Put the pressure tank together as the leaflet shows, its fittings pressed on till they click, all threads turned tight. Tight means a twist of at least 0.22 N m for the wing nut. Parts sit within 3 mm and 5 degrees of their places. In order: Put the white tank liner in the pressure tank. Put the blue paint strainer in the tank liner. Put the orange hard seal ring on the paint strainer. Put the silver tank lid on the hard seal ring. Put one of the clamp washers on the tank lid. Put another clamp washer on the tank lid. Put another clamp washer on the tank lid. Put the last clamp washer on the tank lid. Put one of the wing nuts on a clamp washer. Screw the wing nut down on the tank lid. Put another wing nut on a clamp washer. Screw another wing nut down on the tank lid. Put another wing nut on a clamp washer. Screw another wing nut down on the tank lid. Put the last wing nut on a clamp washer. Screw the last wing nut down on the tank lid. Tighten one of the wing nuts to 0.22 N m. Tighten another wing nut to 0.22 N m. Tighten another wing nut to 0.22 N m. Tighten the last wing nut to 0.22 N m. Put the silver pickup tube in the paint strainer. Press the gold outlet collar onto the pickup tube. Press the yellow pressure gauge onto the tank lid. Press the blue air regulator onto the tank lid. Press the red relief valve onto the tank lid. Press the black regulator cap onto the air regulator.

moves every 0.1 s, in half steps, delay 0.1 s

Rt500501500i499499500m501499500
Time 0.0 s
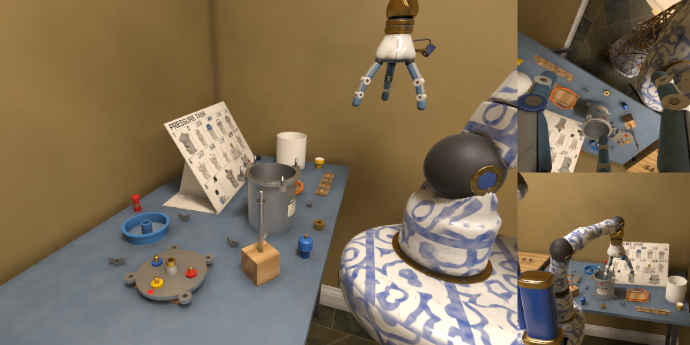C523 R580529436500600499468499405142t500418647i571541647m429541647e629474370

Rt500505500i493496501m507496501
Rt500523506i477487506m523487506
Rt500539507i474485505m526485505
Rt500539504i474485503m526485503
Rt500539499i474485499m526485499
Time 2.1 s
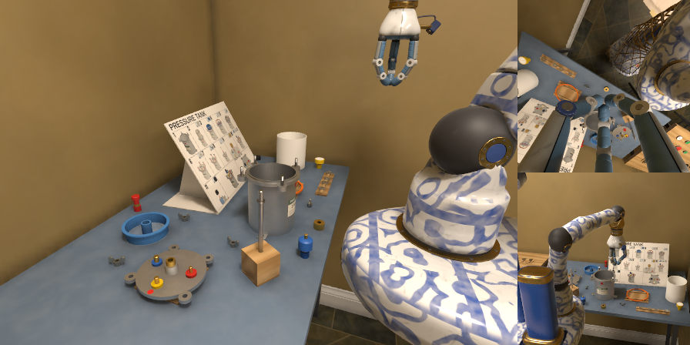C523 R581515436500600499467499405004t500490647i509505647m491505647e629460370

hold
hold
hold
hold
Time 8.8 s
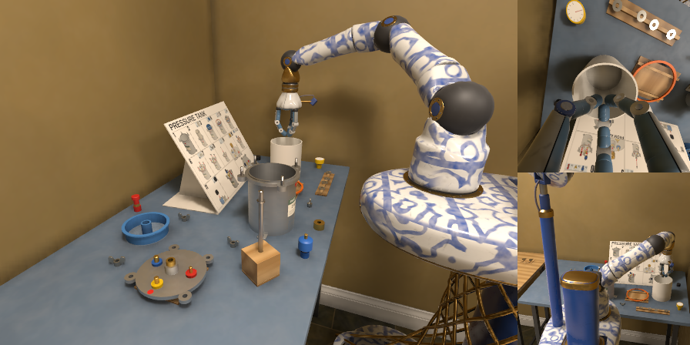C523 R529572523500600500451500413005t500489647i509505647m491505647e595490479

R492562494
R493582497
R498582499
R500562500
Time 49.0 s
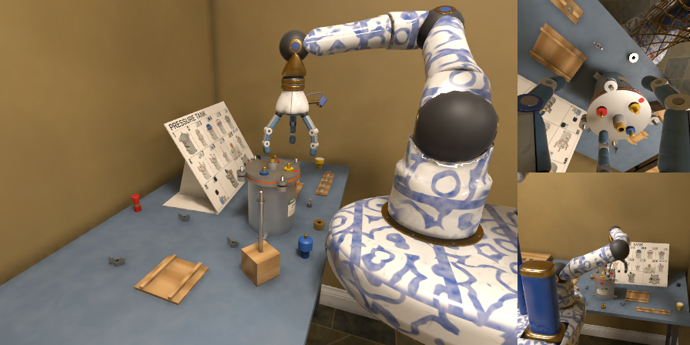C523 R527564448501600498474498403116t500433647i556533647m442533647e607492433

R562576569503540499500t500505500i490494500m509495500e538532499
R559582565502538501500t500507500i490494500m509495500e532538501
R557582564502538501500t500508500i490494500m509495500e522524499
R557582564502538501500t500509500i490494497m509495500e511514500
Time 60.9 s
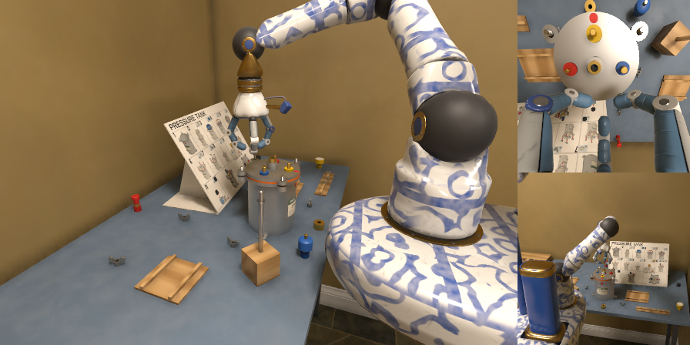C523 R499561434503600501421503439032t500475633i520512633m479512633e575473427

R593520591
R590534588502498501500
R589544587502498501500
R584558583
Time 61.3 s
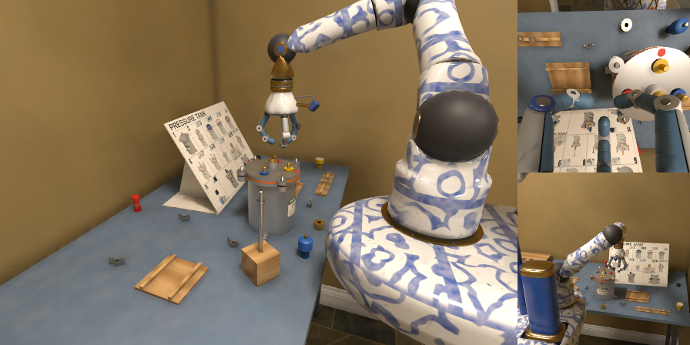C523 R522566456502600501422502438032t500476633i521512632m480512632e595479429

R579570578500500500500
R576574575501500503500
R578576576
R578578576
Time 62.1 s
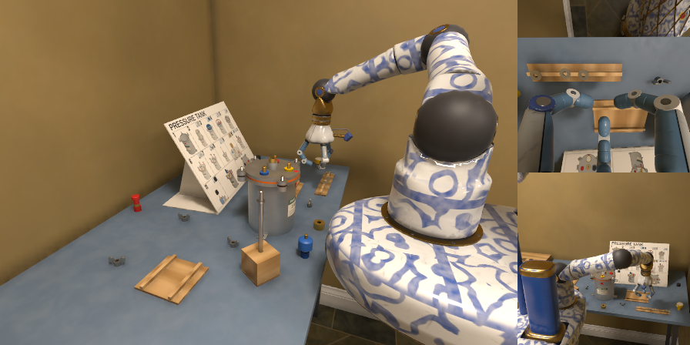C523 R555596488500600499422499437032t500476633i521512632m480512632e610503437

R529530528
R512514512
hold
hold
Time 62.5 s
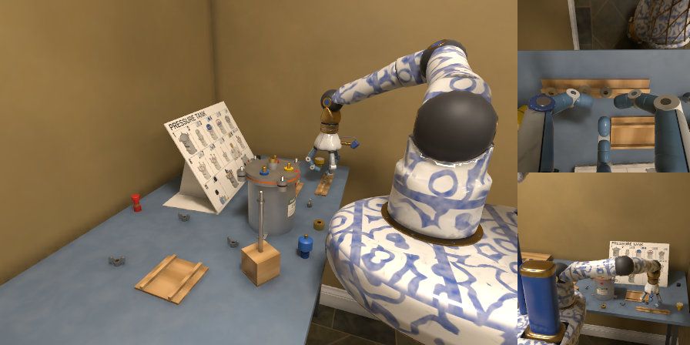C523 R561602493500600500422500437032t500476633i521512632m480512632e611506437

hold
hold
hold
R499524497499500502500
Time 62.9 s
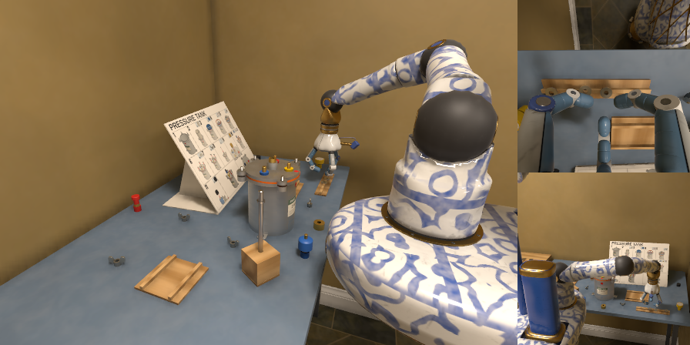C523 R561602493500600500422501437032t500476633i521512632m480512632e611506437

R501548494
R500546496
R499530497
R499514497
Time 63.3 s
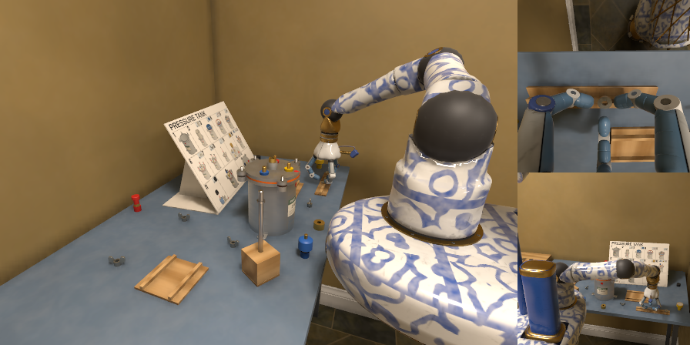C523 R561611492500600500422500437032t500476633i521512632m480512632e611511439

R500504500
R500500500
hold
hold
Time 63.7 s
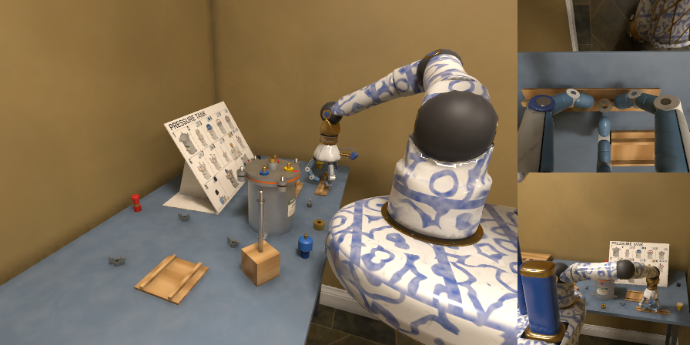C523 R561611492500600500422500437032t500476633i521512632m480512632e611511439

hold
Rt500505500i496498500m504497500
hold
Ri496498500m504497500
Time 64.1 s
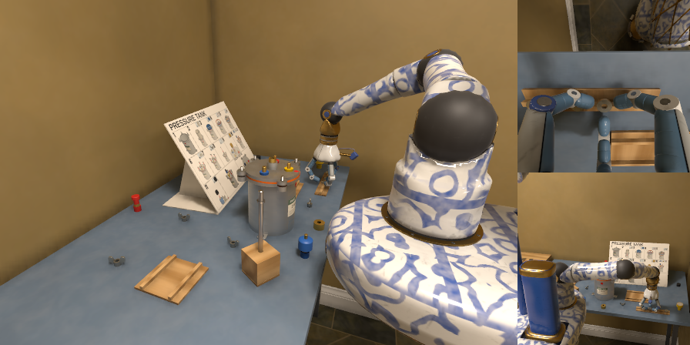C523 R561611492500600500422500437026t500479633i519511632m482511633e611511439

Rt500503500i496498500m504497500
Rt500503500i496498500m504498500
Rt500504500i496497500m504498500
Rt500504500i496497500m504498500
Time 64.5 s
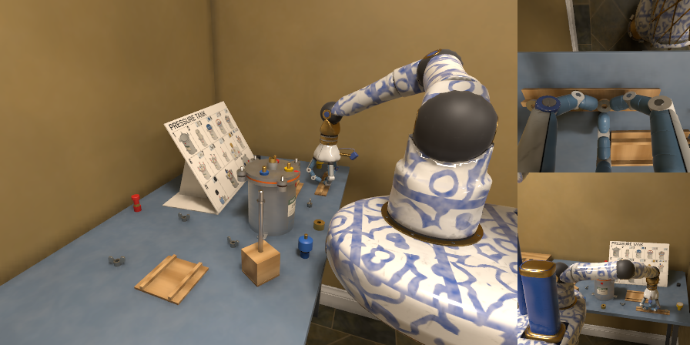C523 R561611492500600500422500437017t500483633i514509632m487508633e611511439

Rt500502500i498499500m504497500
Rt500501498i498498498m502499498
Rt500503497i495497496m504497496
R501486498
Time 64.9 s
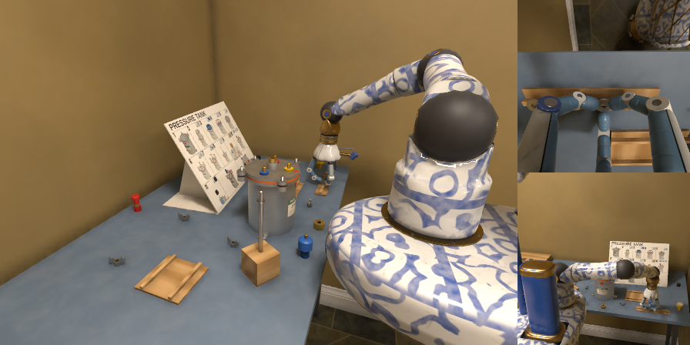C523 R561611492500600500422500437015t500483632i514508633m487507633e611511439

R498456495m505497497
R489432480m505498497
R474422454500498500500
R462420431t500504498i494496496m506497496
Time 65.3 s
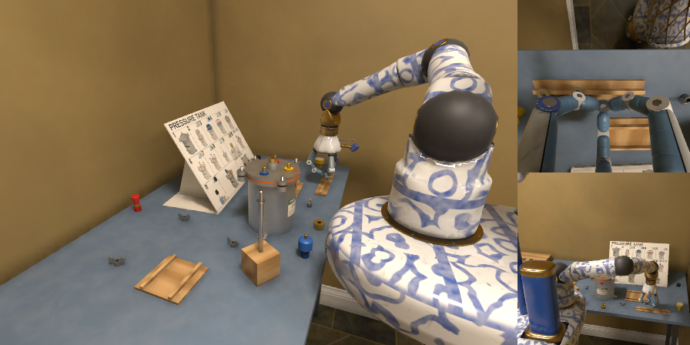C523 R559601489499600500422500437015t500483632i514508633m487507632e612506437

R454424415498496499500t500505497i493496495m507497495
R452428409i493495495
R451430408498498499500
R451430408498498499500
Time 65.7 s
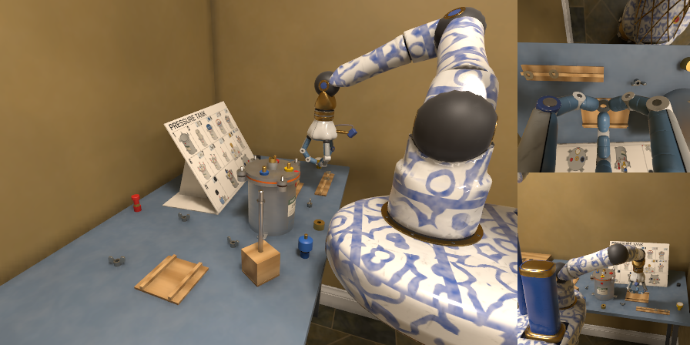C523 R548583469500600501424501436015t500484632i514508633m487507632e611487428

R451430408
R451432408496496500500
R451434407
R448442403497496501500
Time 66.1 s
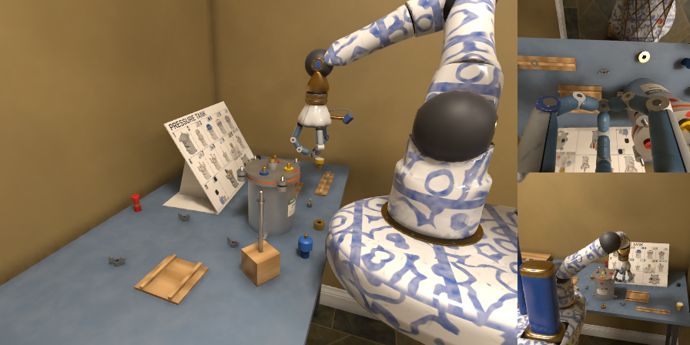C523 R537568449500600501425501434015t500484632i514508633m487507632e607474421

R444454399
R441470396498498499500
R440482393
R444496395497496501500e451480496
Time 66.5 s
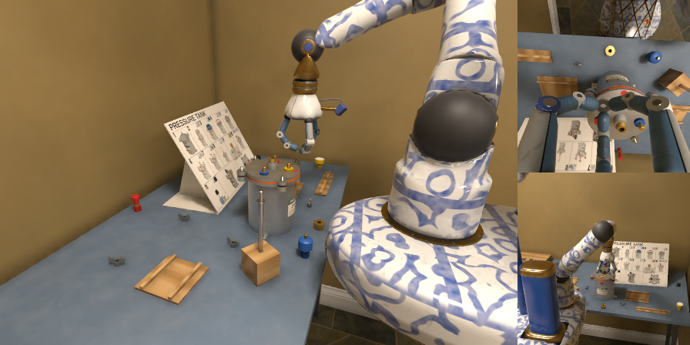C523 R525561428501600502426502433015t500483632i514508633m487507632e599465415

R448508403
R459514425
R470512448497498501500
R484508471
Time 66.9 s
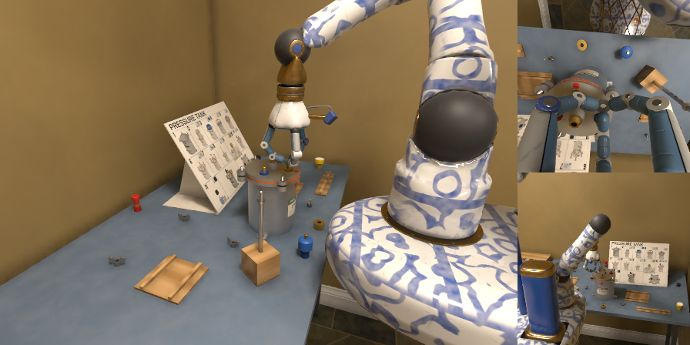C523 R516563411500600501427501432015t500483632i514508633m487507632e588462414

R494504489t500504497i494496495m506498496
R498500499497500501500t500503498i495496496m505499497
hold
hold
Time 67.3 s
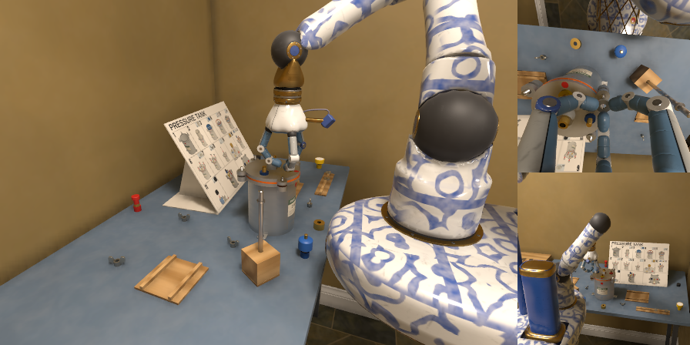C523 R516564410500600500427500431015t500483632i514508632m487507632e587462415

hold
R493518501501500498500
R489534504
R490532502501500498500t500504498i494496496m505498497
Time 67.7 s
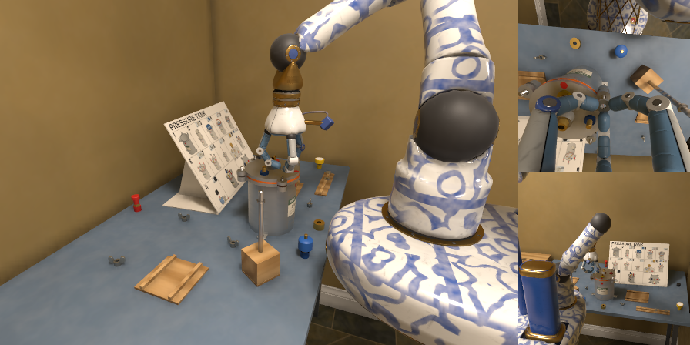C523 R515566410501600500427501431015t500483632i514508632m488507632e586462416

R497522501i493495495m506497496
hold
R500504500t500505497i492495495m507497496
hold
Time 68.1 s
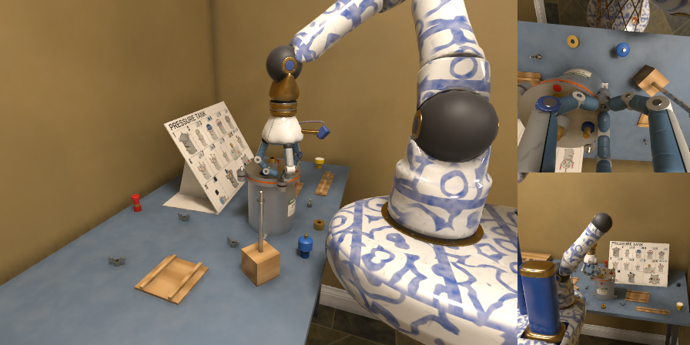C523 R514570410501600501427501431015t500483633i514508632m488507632e582464418

hold
R500506500
R500512500
hold
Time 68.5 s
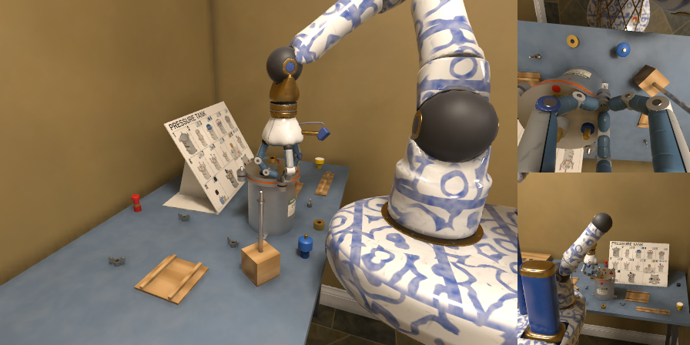C523 R514572410501600501427502431015t500483633i514508632m488507632e581464418

hold
R500500500
hold
Rt500504498i494497496m505498497
Rt500501499i498499499m502499499
Rt500499500i501500500m499500500
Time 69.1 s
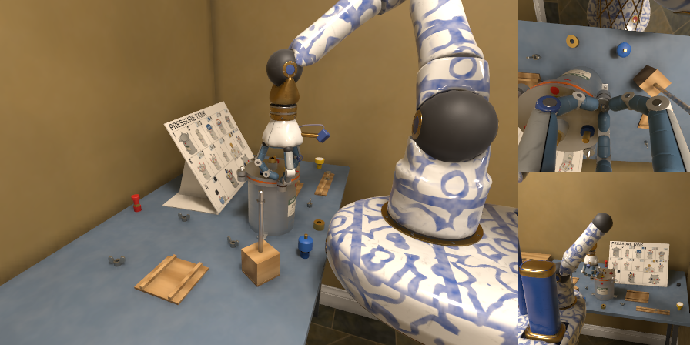C523 R514572410501600501427501431015t500483633i514508632m488507632e581464418

Rt500498500i501501500m499501500
Rt500497500i502501500m498501500
Rt500495500i505503500m494504500
R499494502t500495500i506504500m493504500
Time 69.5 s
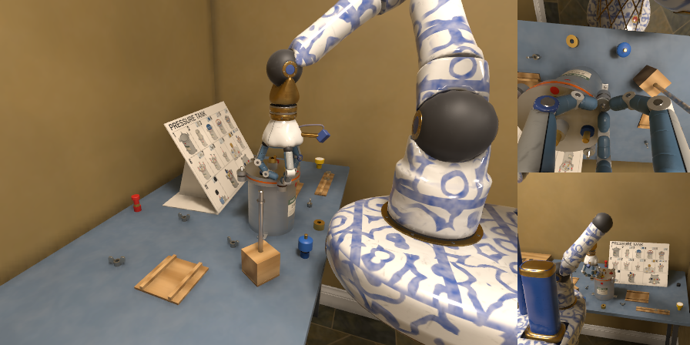C523 R514572410501600501427501431021t500480633i516509632m486508632e581464418

R502470505t500496500
R510448517m496502500
R527446547500502500500
R544458578
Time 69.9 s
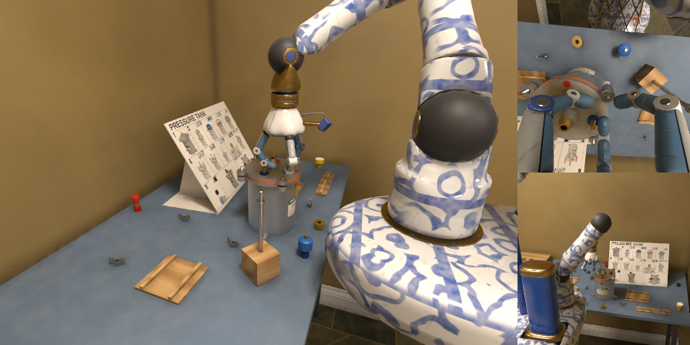C523 R517564415501600501427501432031t500476633i521512633m480512632e588463415

R556478601500502500500e569524506
R560500612500504500500e562534514
R563518615e550538520
R564532613501504498500e542540525
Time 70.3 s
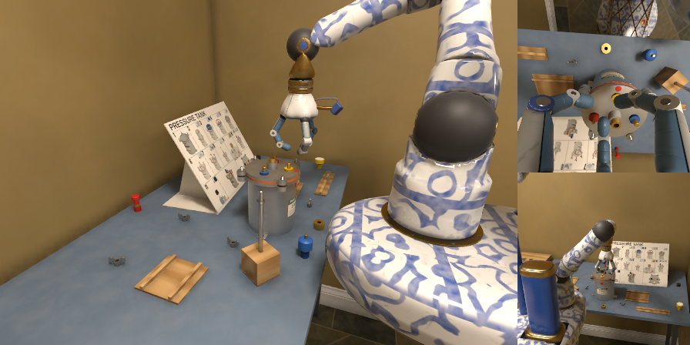C523 R529563437500600499426500433032t500476633i521512633m479512632e602469418

R561546610503504499500
R558558606
R557566604503502499500
R558568602502504501500
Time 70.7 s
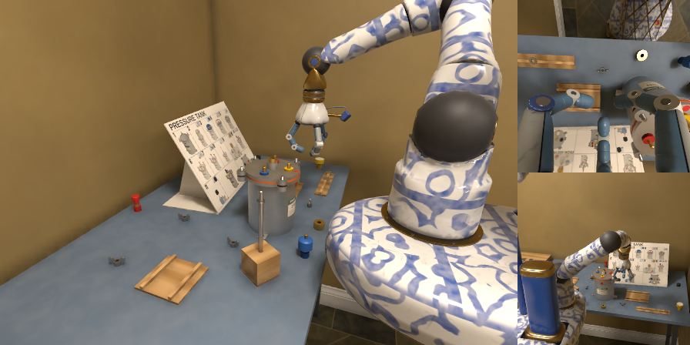C523 R541574460500600499425500434032t500476633i521512633m479512632e608480425

R558568602
R559568600503504499500
R557568599
R557568599503504499500
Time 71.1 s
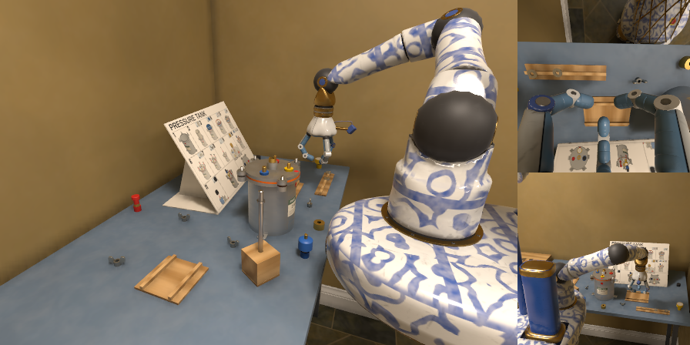C523 R554588481500600499423499436032t500476633i521512633m479512632e611494433

R554566596
R548560584
R536544562504502500500
R524526539
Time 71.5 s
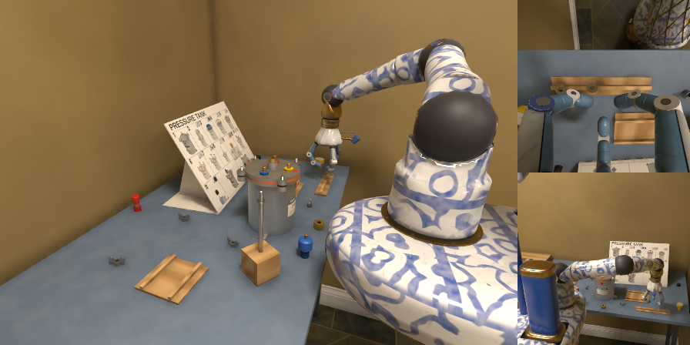C523 R563600498500600499422499437032t500476633i521512633m479512632e610508438

R512512518
R504506506
hold
R500500500500500500500
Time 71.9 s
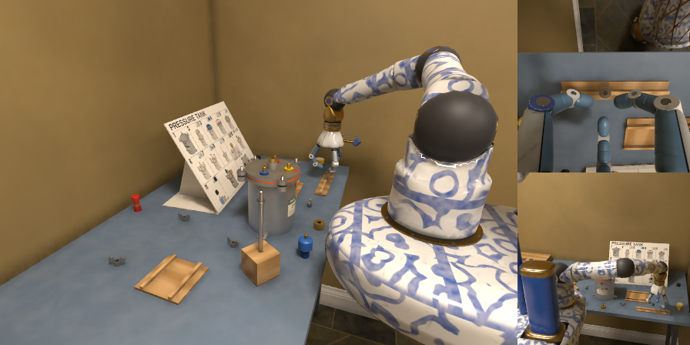C523 R565602501500600500422500437032t500476633i521512633m479512632e609510439

hold
hold
hold
R502524496
R502546496
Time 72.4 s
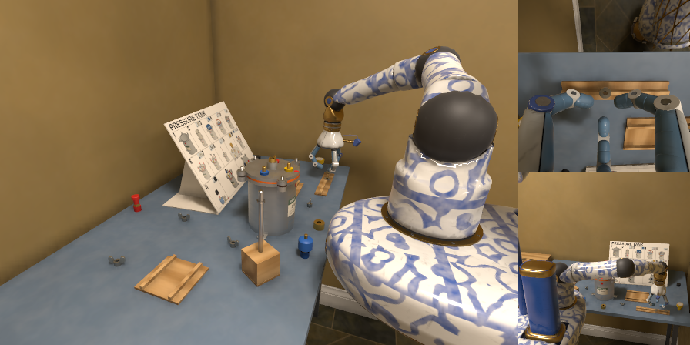C523 R565602501500600500422500437032t500476633i521512633m479512632e609510439

R499544497
R499530497
R501514498
hold
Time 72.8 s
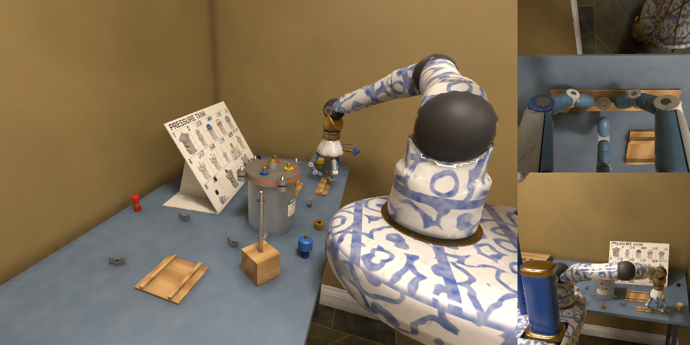C523 R565611500500600500422500437032t500476633i521512633m479512632e609515440

R500500500
hold
Rt500504500i498498500m502499500
Rt500506500i496497500m504498500
Rt500506500
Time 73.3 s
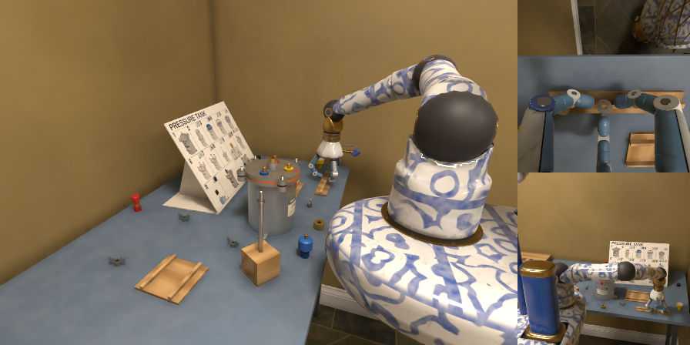C523 R565611500500600500422500437030t500478633i520512633m480512632e609515440

Rt500504500i496498500m504498500
Rt500503500i495498500m504498500
Rt500503500i496498500m504498500
Rt500504500i496498500m504497500
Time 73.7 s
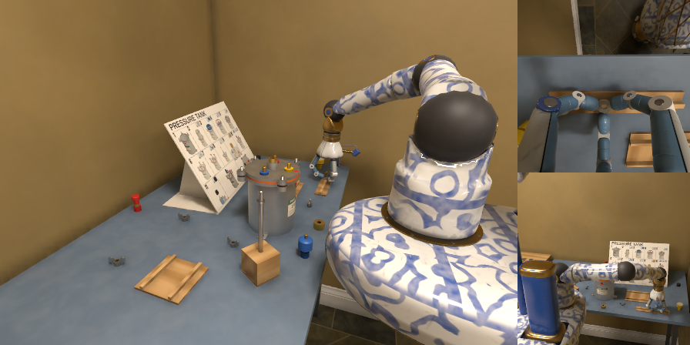C523 R565611500500600500422500437017t500484633i514508633m485509632e609515440

Rt500504500i496497500m504497500
Rt500500499i499499499m501499499
Rt500502497i496497496m503498497
Rt500504496i493496494m506497495
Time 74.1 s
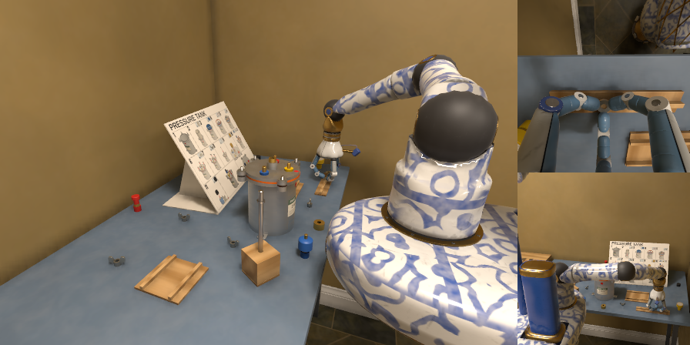C523 R565611500500600500422500437015t500484633i514508633m486508633e609514440

Rt500505496m507496495
R498496499t500505497
R495470498i493495495
R487442490
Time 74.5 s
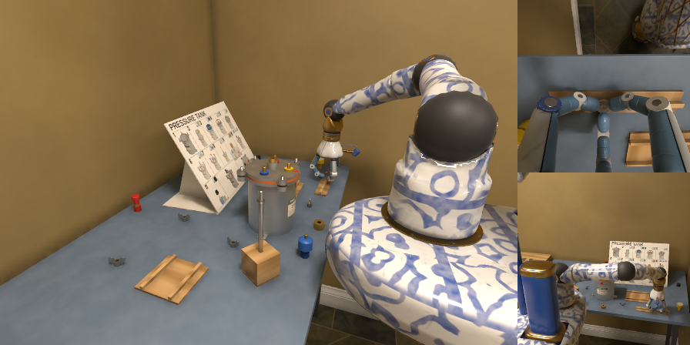C523 R565609500500600500422500437015t500485632i514508633m486508632e609513440

R465430471t500503498i495497497m505498497
R441428450m506498497
R424432438t500504497i494496496m507498496
R416436433t500505497i493495495m507497495
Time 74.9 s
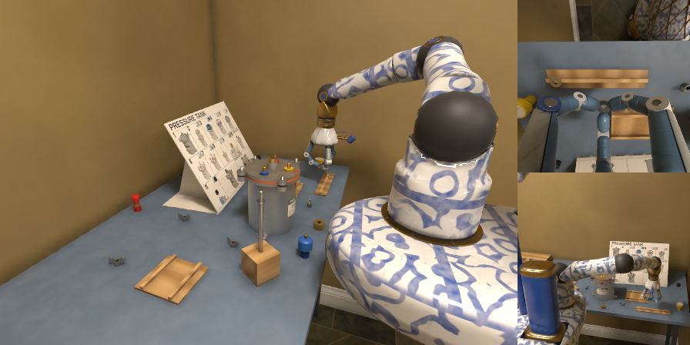C523 R556596493500600501422500437015t500484632i514508633m486508632e608504438

R413438429498500499500
R413438429
R413438429
R413438429
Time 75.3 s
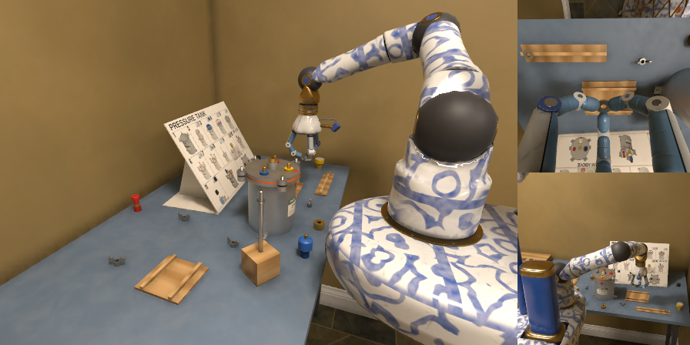C523 R537582478501600501422501438015t500485632i514508633m486508632e602492435

R413438429
R413438429
R413442429
R411448428
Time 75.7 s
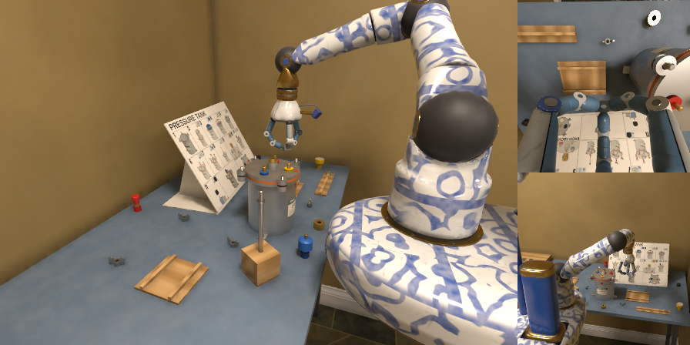C523 R516568461500600501422501438015t500484632i514508633m486508632e589481432

R414468432
R421490437
R441500455
R465502471
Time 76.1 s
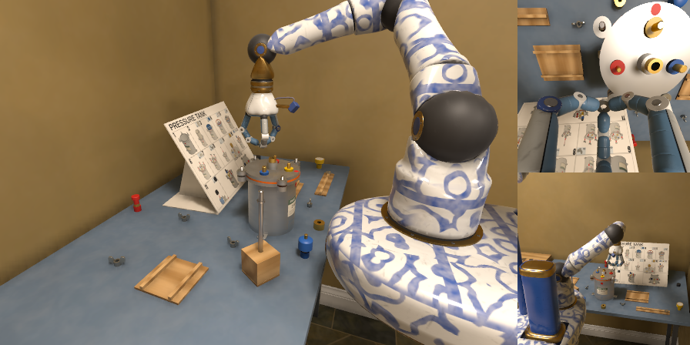C523 R500564449501600501422501438015t500484632i514508633m486508632e577479432

R484502486
hold
hold
hold
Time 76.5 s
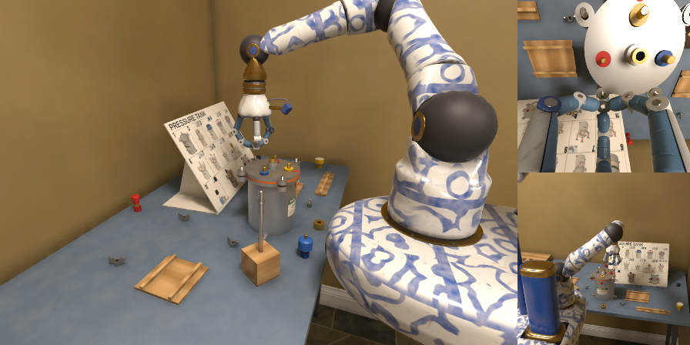C523 R498564447500600500422500438015t500484632i514508633m486508632e575479432

hold
R502518501499498497500
R503534503
R501532503501500498500
